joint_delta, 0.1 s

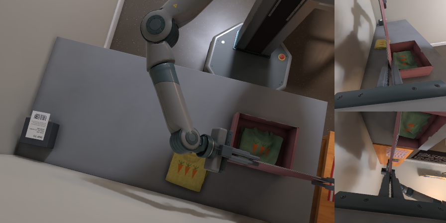R joints 72 38 -74 73 136 -62 105, 714 -85 332, -2 91 -42, -100 -2 1, 6. L joints 77 41 -102 62 -23 59 -100, 712 182 202, 1 -86 -51, -100 -1 0, 8. Torso joints 839. Base. Camera 797 -349 1245, -18 -5 -98, -27 96 0

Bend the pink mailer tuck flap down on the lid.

R501500500502500501502502 L500501500503499497499501 B500500500
